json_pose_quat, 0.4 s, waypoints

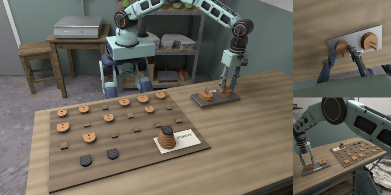R 589 348 884, 0 1 -100, 0 -100 -1, 48. Base. Camera 1287 -323 1407, -78 29 -56, 33 94 2
{"arm": {"position": [0.589, 0.348, 0.884], "rotation": [0.006, -1.000, -0.002, 0.000], "gripper": 0.048}, "base": [0.000, 0.000, 0.000]}

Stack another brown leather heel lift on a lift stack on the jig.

{"arm": {"position": [0.589, 0.348, 0.883], "gripper": 0.063}}
